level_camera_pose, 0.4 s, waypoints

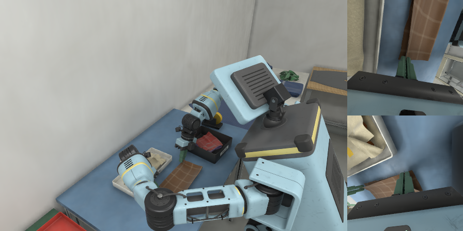R 37 792 912, -21 95 -21, 66 30 69, 2. L -80 796 720, 50 86 -8, 74 -47 -48, 2. Base. Camera 821, 0 50 86, 100 1 0
R509698478479595479566530569002 L480699430550586492574453452002 B500500500

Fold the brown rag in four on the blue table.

R509698478479596479566529569000 L480699430550586492574453452000
